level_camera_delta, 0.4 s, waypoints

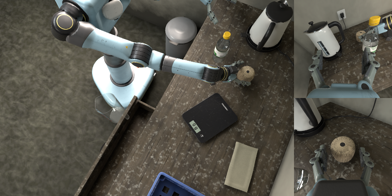R 399 1167 549, 83 52 22, 25 0 -97, 89. L 314 1044 815, 72 29 -63, -70 28 -66, 104. Camera 2099, -6 93 35, 100 7 0

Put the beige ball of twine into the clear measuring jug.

R503503500500500500500 L500500500500500500500
